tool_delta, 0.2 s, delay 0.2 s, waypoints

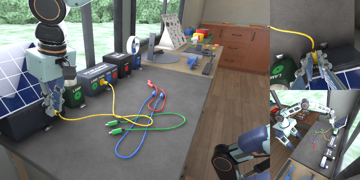R -228 278 415, -22 97 13, -48 1 -88, 12. Base. Camera 338, 2 46 89, 100 -3 0

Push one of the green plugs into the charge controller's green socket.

R502501495500500500516 B500500500
